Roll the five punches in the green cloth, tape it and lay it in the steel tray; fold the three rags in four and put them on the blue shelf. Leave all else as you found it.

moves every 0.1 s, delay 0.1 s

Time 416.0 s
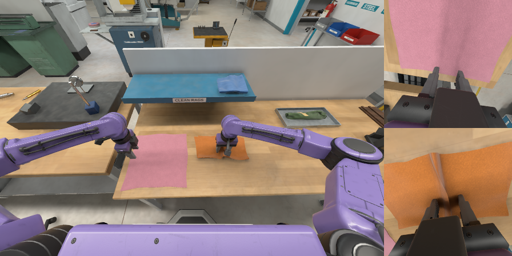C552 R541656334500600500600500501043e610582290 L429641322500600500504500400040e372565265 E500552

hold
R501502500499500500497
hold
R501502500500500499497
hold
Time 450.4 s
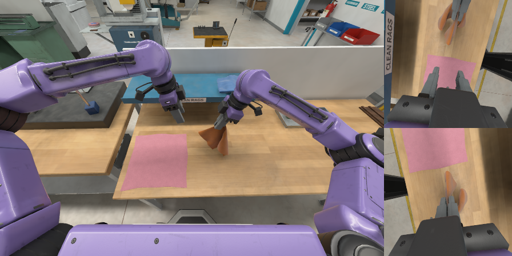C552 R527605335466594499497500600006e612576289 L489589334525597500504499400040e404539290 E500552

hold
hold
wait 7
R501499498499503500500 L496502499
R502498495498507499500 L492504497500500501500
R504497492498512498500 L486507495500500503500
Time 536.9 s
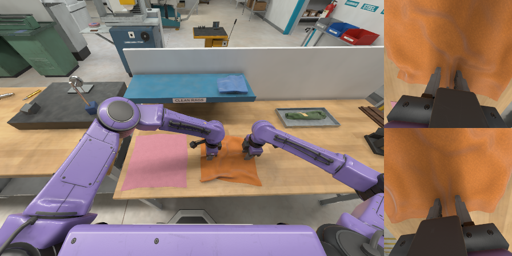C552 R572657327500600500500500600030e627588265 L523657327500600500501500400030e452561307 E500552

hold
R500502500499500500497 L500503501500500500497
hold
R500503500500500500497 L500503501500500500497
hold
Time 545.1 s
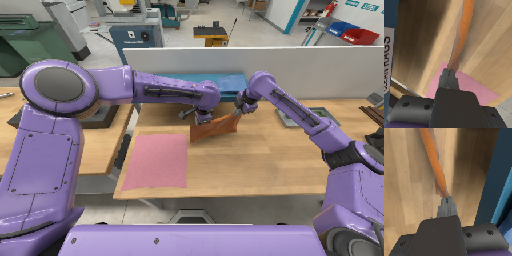C552 R557617365491596527471472591002e613583287 L507618350491596526530528409002e443535298 E500552

R505515489503500500500 L501514487503500500500
R507518484504499500500 L503517482504500501500
R508517479504499501500e518509476 L505516477505501501500e507495497
R509515475504500502500 L506515474505501502500e509494495
R509512473504500502500 L508512472505500501500e511493494
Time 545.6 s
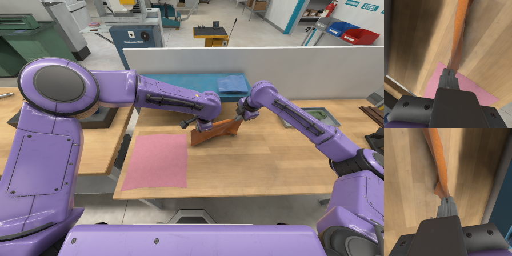C552 R560624359490594531471467590002e618585280 L509624342490594532529533410002e445533297 E500552

R509511472505500502500 L508511471504500501500
R509511472505500501500 L508511471504500501500
R509513472504500501500 L508513472504500502500
R508515473504500501500 L508515473504500502500
R508517474504500501500 L508517475504500502500
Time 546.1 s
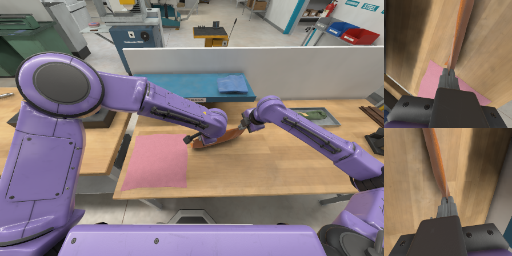C552 R563629348488592537472461588002e626585268 L512629332488592537528539412002e451530294 E500552

R508518475504500502500 L508519475504500501500
R508519475 L507519476504500501500e522501494
R508520476503500502500 L507520476504500501500e521503495
R507520476504500501500 L507520476503500501500e519508499
R507521477504500501500 L507521476503500501500e516513503
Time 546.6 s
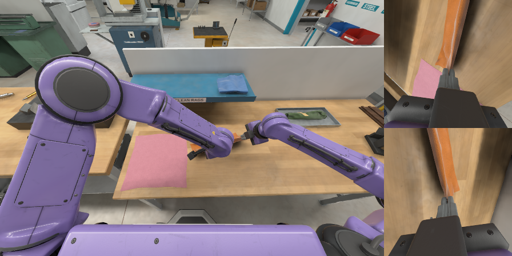C552 R566636339487590542473456585002e631582256 L515636322486590542528544415002e460531292 E500552

R507521477504499501500 L507521476503500501500e513517507
R507521477 L507521477503500501500e512521509
R507521477503500501500 L507522477503500501500e512523509
R507522477503500501500 L507522477503500501500e512524509
R507522477 L507522478503500501500e513526508
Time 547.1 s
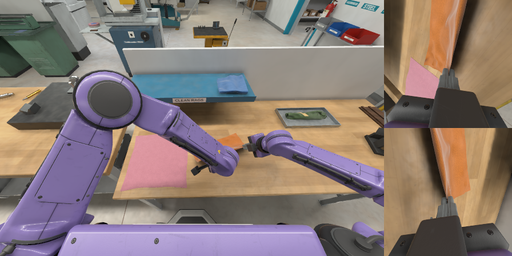C552 R569644331486588546473452584002e634577247 L518644314485588545527547416002e465538295 E500552

R507522478502500501500 L507522478e512527508
R507522478 L506522479502500500500e510529508
R506519482 L505519482e508526507
R504515486501500500500 L504515486e505522506
R503510491 L502510491e503514504
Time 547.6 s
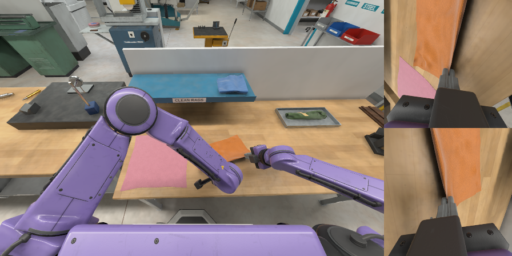C552 R571652323485587547473450583002e634574241 L520652307485587547527550417002e468548298 E500552

Le502508502
L500502498
hold
R500500500
hold
R500500500500500500514 L500500500500500500514
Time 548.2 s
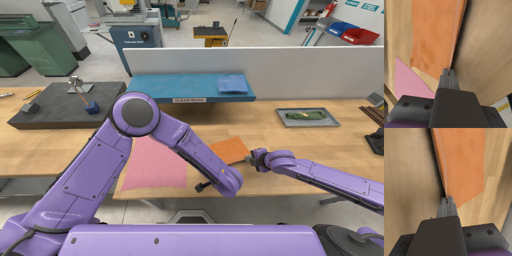C552 R572653322485587548473450582002e634573240 L521653306485587547527550417005e469550298 E500552

R500499500 L500499500e498503502
R499498500 Le497505503
R499497500 L500498500501500501500e495508505
L500498500e495509505
L500498500
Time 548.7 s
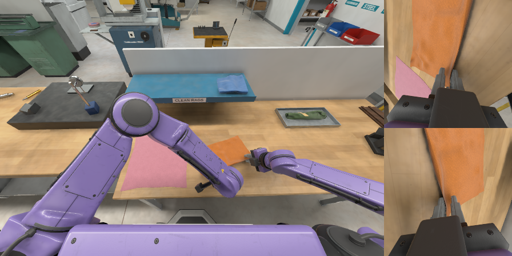C552 R572653322485587548473450582016e634573240 L521653306484586548526550418016e468552300 E500552

hold
hold
hold
R501495497497500499500 L500496497497500499500
R501491494494500498500 L501491494494501498500
R502485492490500497500 L502485492489501496500
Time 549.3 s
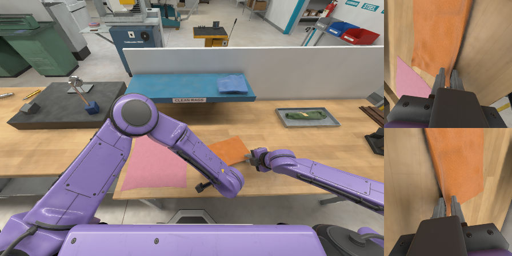C552 R572652321485588546473452583016e634573240 L521652305485587546527549417016e466552300 E500552

R502482491487500496500 L502482491486500495500
R501481493484500495500 L502481493484500494500
R500481495483500495500 L501482495483500494500e467504511
R500484497484500495500 L501485497485500495500e469506510
R500488498487499496500 L500488499488500496500
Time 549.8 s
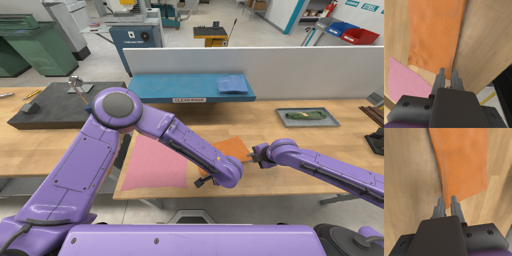C552 R573645319491595530471468590016e634575244 L522645302491595530529531409016e454552304 E500552

hold
R500496499 L500496500496500499500
L501498500
hold
hold
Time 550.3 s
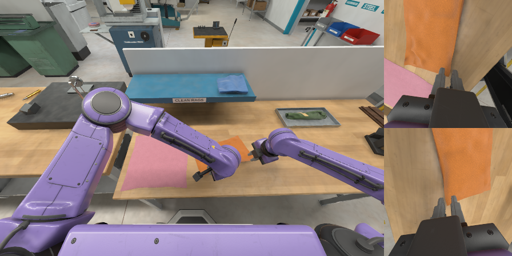C552 R573643318493597522470477593016e634576247 L522643302494597521529522407016e451553305 E500552

hold
R498499499499504500540 L499499505499504500540
R496497498497509500500 L499497512497508500500
R494495497495515501500 L500495521496514499500
R492494496494519501500 L500494528494518498500
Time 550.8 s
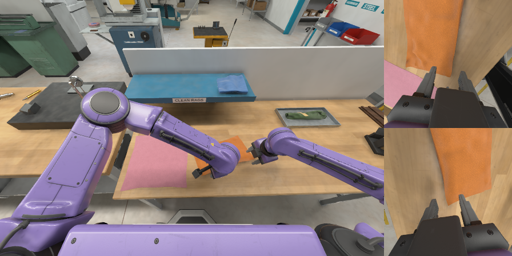C552 R571642318494598519479480596056e633577248 L522642306496598519521519404056e448554306 E500552

R491493495493522501500 L499494532494521498500e474520507
R490493494493523501500 L499493533493523498500
R490493494493523501500e496510514 L499493533493524498500
R489494495493523501500 L500494533493524498500
R488495495493523501500 L502495532494523498500
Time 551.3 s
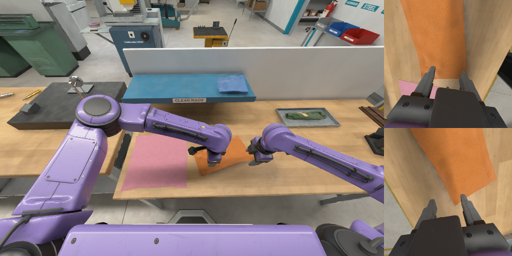C552 R568640316497599512506488599056e632580253 L522640318502599510494511401056e440562308 E500552

R488495495494524502500 L503496531495523498500
R487496495495524502500 L505496529495524499500
R486497495497524502500 L505498527496524500500e505516501
R485498496497524503500 L507498525496524500500e510518501
R484499497498524503500e496506510 L508499524497524500500
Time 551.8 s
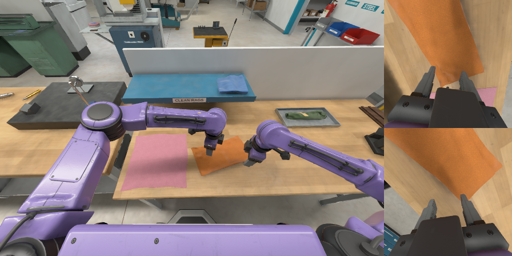C552 R562638314497600506541496591056e630583258 L524639330505600501460503408056e440569309 E500552

R484500497498524503500 L510500522497524499500
R483501497498524503500 L511501520497525499500
R483501498498524503500 L511502519497525499500
R483502499499524503500 L511502517497525500500
R483503500500524502500 L512503516498524500500
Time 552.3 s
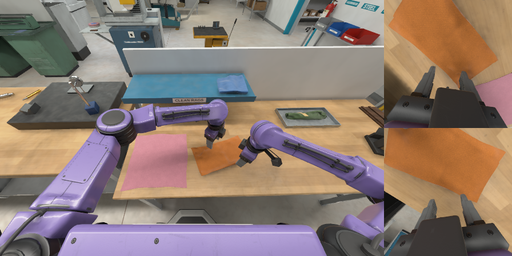C552 R556639313495600505568500573056e628585263 L528639338505600495432499427056e447574308 E500552

R483504500501524501500 L512504514499524499500
R483504501501525501500e492509513 L513505512499524499500
R483505501501525501500 L513505511499524499500
R483505502501525501500 L514506510499524499500e528513492
R484506502502524501500 L514506509499524499500
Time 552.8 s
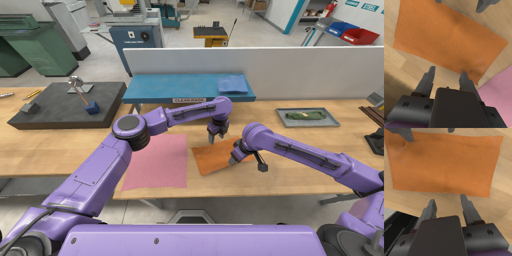C552 R550640313496600507587500549056e625588268 L533641342504600491414499450056e458578306 E500552

R486505502502520501500 L512505508499521499500
R489504501501515501500 L509504506500516499500
R493502500501510501500 L506502503500510499500
R496501500500505500500
R498500500
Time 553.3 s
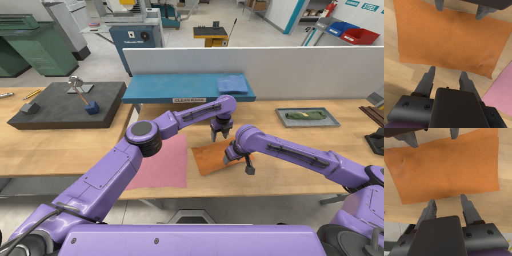C552 R546642314497599510595500530056e623589271 L536642344503599489405500469056e465580303 E500552

hold
hold
hold
R499504501 L500504499499500499500
R499510502499500500500 L499509499497500499500
R498517504497500499500 L499516498495499498500
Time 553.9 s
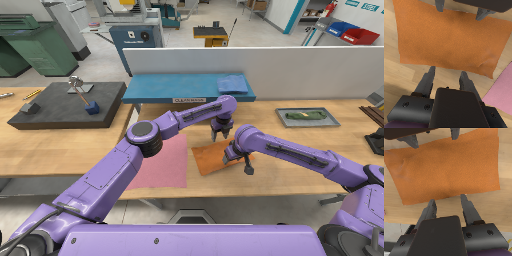C552 R546643314497600509595500530056e623590272 L536643344504599489405500470056e465581303 E500552

R498522506496500499500 L500521498494499498500
R498525506e492514505 L500525498495500498500
R498526504498499499500e494515502 L500526498496500498500
R499523501 L499523499
R499518501 L500518499
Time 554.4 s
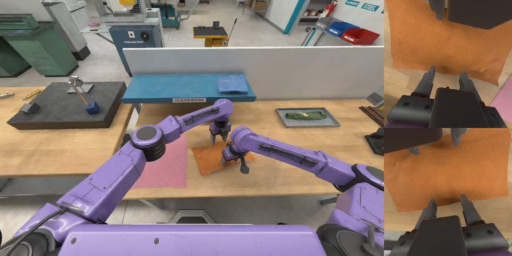C552 R545651316498600505595500531056e620594273 L536651343506598482405500469056e468585301 E500552

R500511500500500500500 L500511499
R500506500
hold
hold
hold
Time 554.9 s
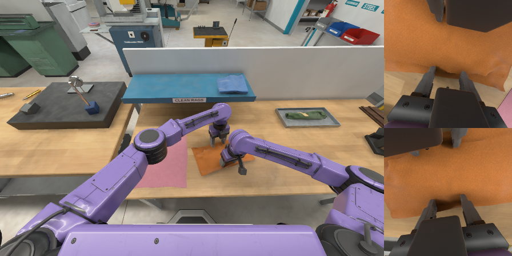C552 R545655316498600505595500531056e620595273 L536655343506598482405500469056e468587301 E500552

hold
R500501500 L500501500
L500502500
R500502500 L500503500
L500504499
L500504499
R500501500 L500504499
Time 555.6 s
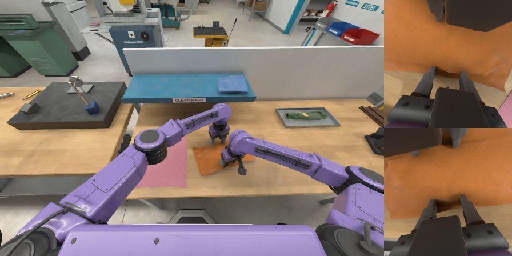C552 R545655316498600505595500531056e620595273 L536656343506598482405500469056e468587300 E500552

L500504499
R500502500 L500504499
hold
hold
hold
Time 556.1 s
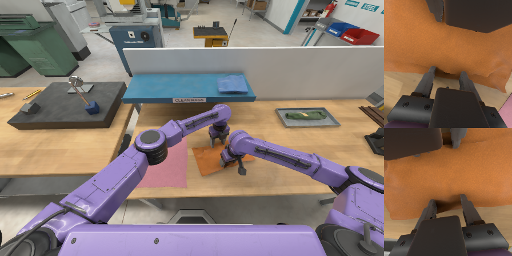C552 R545656316498600505595500531056e620596273 L536656343506598482405500469056e469587300 E500552

hold
R500501500 L500503500
hold
R500502500
hold
hold
R500502501
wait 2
R500502500500500500497 L500502500500500500497
L500503500
R500502500500500500497
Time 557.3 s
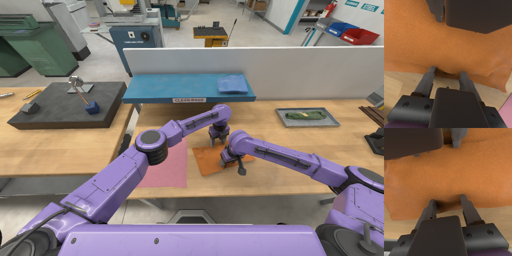C552 R545656316498600505595500531053e620596274 L536656343506598482405500469054e469587300 E500552

L500503500499500500497
R500503501500500500497
L500503500499500500497
R500502501500500500497
L500503500500500500497
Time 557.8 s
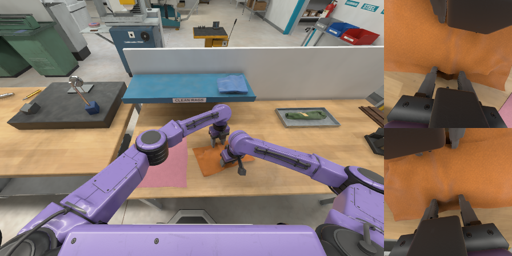C552 R545656316498600505595500531045e620596274 L536656343506598482405500469048e470587300 E500552

R501502501500500500497
L500503500500500500497
R501503501500501500497
L500503500500500500497
R500502500500500500497
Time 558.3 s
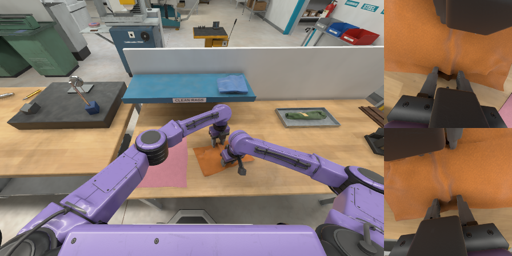C552 R545656316498600505595500531040e620596274 L536656343506598482405500469040e469587300 E500552

L500503500500500500497
R500503500500500500497
L500504500499500500497
R501503501500500500497
R501502501 L499503500499500500497
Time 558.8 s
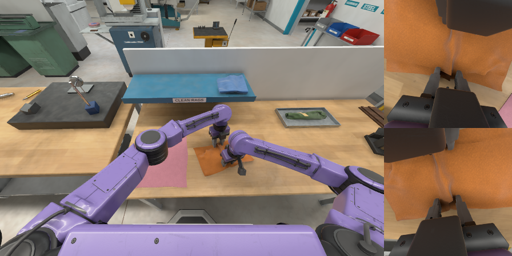C552 R545656316498600505595500531033e620596274 L536656343506598482405500469035e470587300 E500552

R501502501500500500497
R500503501 L499503501500500500497
R500503501500500500497
L500504501500500500497
R501502501500500500497
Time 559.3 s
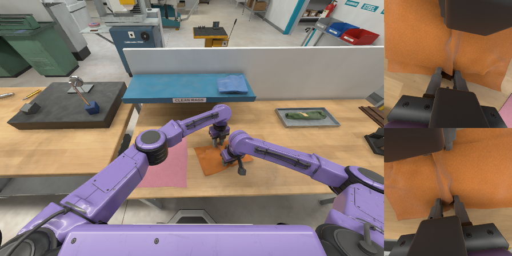C552 R545656317498600505595500531028e620596274 L536656343506598482405500469027e469587301 E500552

L500503500500500500497
R501503501500500500497
L499504500500500500497
R500503500500500500497
L499503501499500500497
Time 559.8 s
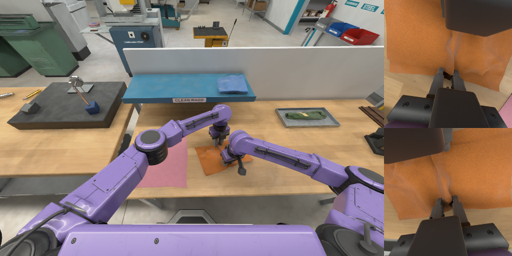C552 R545656317498600505595501531021e620595274 L536656343506598483405501469022e469587301 E500552

R500502500500500500497
L500504501499500500497
R501503501500500499497
L500503500500500500497
R501503501500500500497
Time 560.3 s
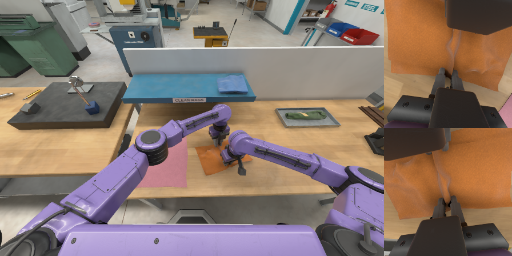C552 R545656316498600505595500531016e620596274 L536656343506598482405501469014e469587301 E500552

L499504501500500500497
R501503501500500500497
L499503501500500501497
R501503501500500500497
L499504501500500501497
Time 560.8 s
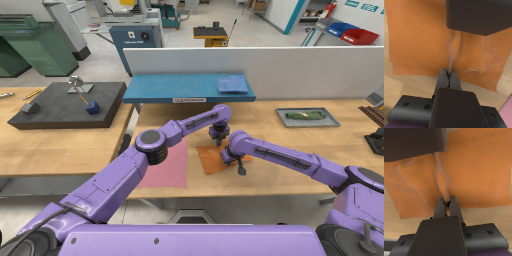C552 R545656317498600505595500531011e620595274 L536656343506598482405501469009e469587301 E500552

R501503500500500500497
hold
hold
L499503501
R501503500500501499497
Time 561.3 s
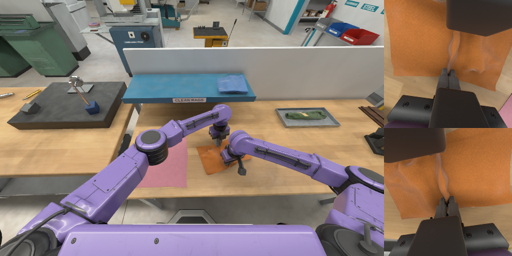C552 R545656317498600505595500531008e620595274 L536656343506598482405500469005e469587300 E500552

R501503500500501499507
R500503500500500500497
R500503500499500500497 L499504501
hold
L499503501
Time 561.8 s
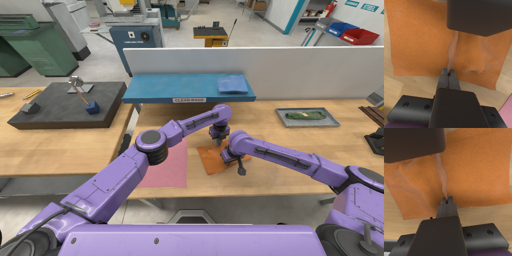C552 R545656317498600505595500531003e620595274 L536656343506598482405500469005e469587301 E500552

hold
R501502500500500500507
R501503500 L499504501
hold
L499503501
hold
hold
L499504501
hold
hold
L499503501
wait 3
R500498500 L499498501
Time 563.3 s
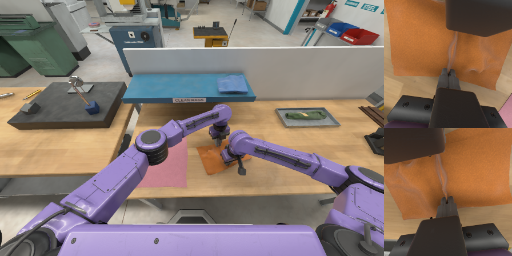C552 R545656317498600505595500531003e620595274 L536656343506598482405500469005e469587300 E500552

R500492500 L499492501
R500483500 L499483501
R500475500 L500474500
R500470500500499499500 L500469499
R500468500 L500467499499500500500
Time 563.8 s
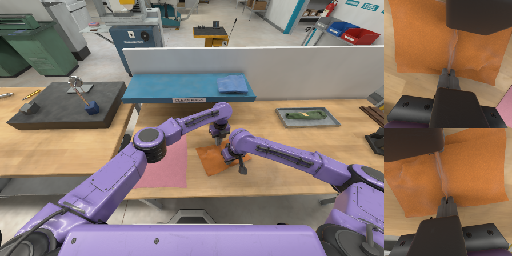C552 R545651316498600505595500531003e620592274 L536651343506598482405500469005e467584302 E500552

R500468500e500488505 L499468500
R500468500e500489504 L499468500
R499468500e501488504 L500467500
R499467500e500488505 L500467499
R499467500 L500467500
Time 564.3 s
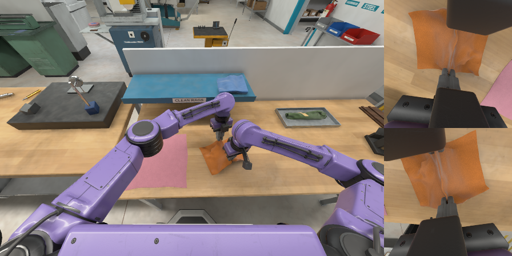C552 R545639316499600505595500531003e621587276 L536638343506598482405500469005e465577303 E500552

R500467500 L500467500
R500467500 L500467500
R500468500 L500468500e500487500
R500473500 L499473500
R500479500 L499479500
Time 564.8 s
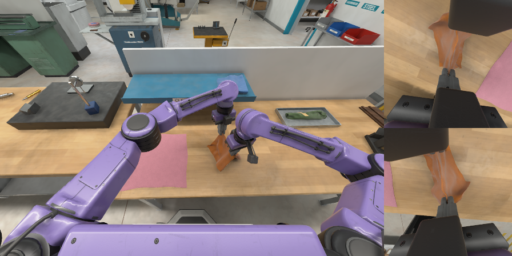C552 R545624316499600505595500531003e621581278 L536624343506598482405500469005e465572304 E500552

R500487500 L500487500
L500493500
hold
hold
hold
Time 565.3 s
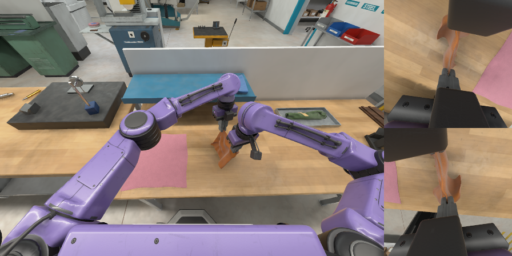C552 R545621316499600505595500531003e621579278 L536621343506598481405500469005e465570304 E500552

hold
hold
hold
hold
hold
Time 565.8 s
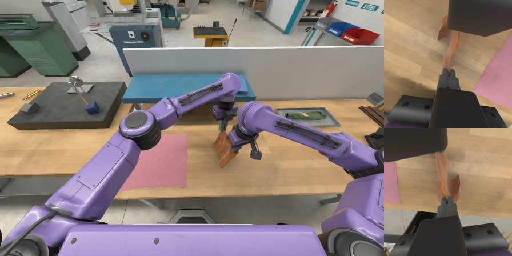C552 R545621316499600505595500531003e621579278 L536621343506598481405500469005e465570304 E500552

hold
hold
hold
hold
hold
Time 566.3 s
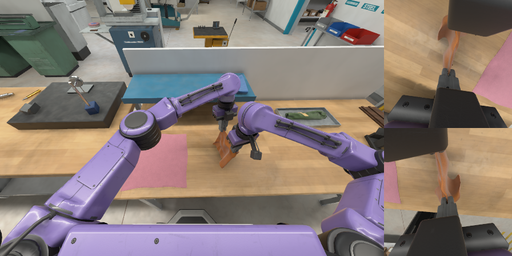C552 R545621316499600505595500531003e621579278 L536621343506598481405500469005e465570304 E500552

hold
hold
hold
hold
hold
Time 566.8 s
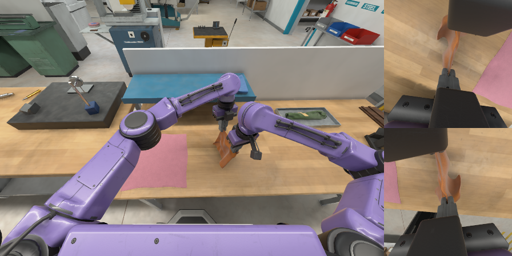C552 R545621316499600505595500531003e621579278 L536621343506598481405500469005e465570304 E500552

hold
hold
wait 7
R501498501499498499500 L500498501500498499500
R504496504499495498500 L500496502500495498500
R507494506498492496500e496500505 L500493504500491496500
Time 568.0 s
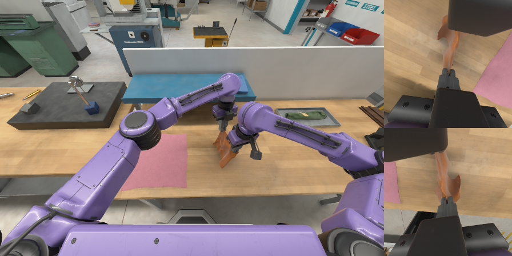C552 R545621317499600505595499532003e620579278 L536621343506598481405500468005e464570304 E500552

R510492509498489494500 L499491505500488495500
R511491510498487493500 L499490505501487494500
R512491511498486493500 L500490505501486494500
R512492511498486493500 L500491505500486494500
R512493511498486493500 L500493505500486494500
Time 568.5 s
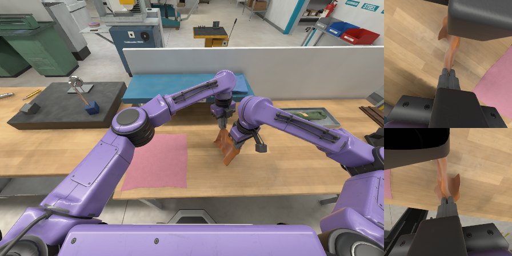C552 R549618320506600502588494547003e619578281 L536618345516597484412507453005e458568306 E500552

R512496511500487493500 L500495506501486493500e479502505
R512498512502487493500 L500497506503487493500e478502505
R511501513504487493500 L499500505504487493500e476504505
R510504512505487493500 L499503504505487494500e476505504
R509505511505487493500 L499505503505486494500e475503503
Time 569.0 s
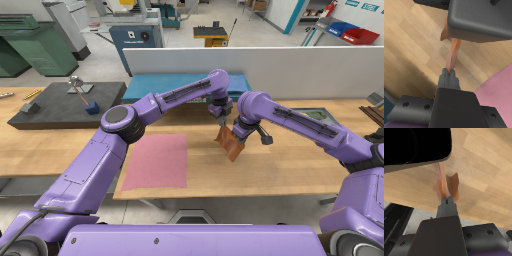C552 R554617325515599505577485561003e618578282 L536616347526596491423515439005e450569308 E500552

R506507509506487493500 L498507502506487493500e475504504
R501512504506490493500 L494512500506490493500e470508503
R495516499507493493500 L489516496507494493500
R488519492507497493500 L484518490507497493500
R482518488507499493500e490510511 L480518487507499493500
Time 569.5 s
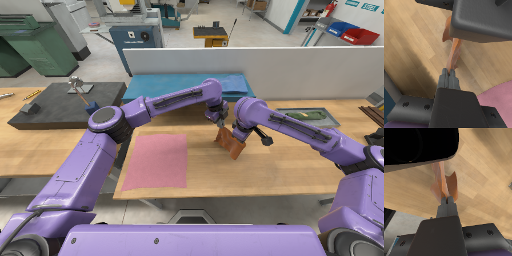C552 R554622327523596517566472570003e617581282 L534622347536593504434529430004e438572309 E500552

R479515484507500493500 L478515484506500493500
R477513483506500494500 L476514483506500494500
R477513483506500494500 L476513482506500494500
R477515483506500495500 L476515482506500495500
R478517483506500495500e479492520 L478517483505500495500
